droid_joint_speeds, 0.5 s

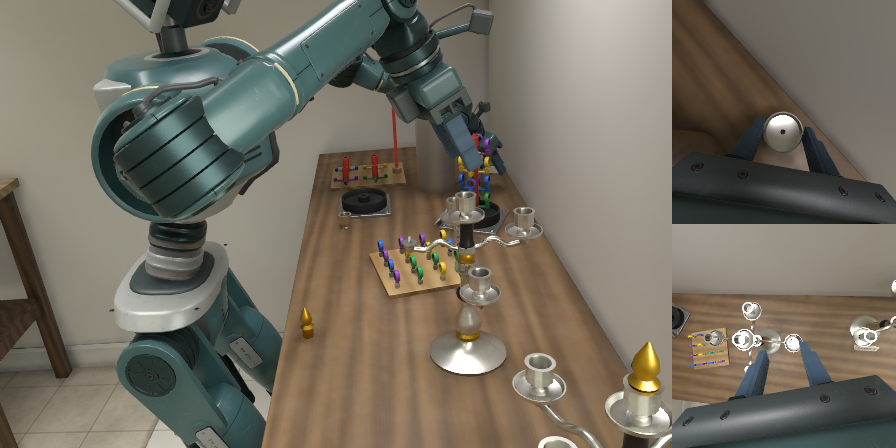R joints 127 65 -98 118 -80 85 38, 435 -254 1186, 41 12 -90, 27 -96 0, 44. L joints 86 50 -121 55 -105 38 61, 620 547 868, 45 35 -82, 61 -80 -1, 53. Torso joints 426. Base. Camera 333 -993 1439, -8 91 -41, 99 4 -10

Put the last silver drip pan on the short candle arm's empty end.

[0.00, 0.00, 0.00, 0.00, 0.01, 0.01, 0.00, 0.60, 0.54, 0.25, 0.00, 0.34, 0.16, 0.32, -0.48, 0.61, -0.003, 0.000, 0.000, 0.000]
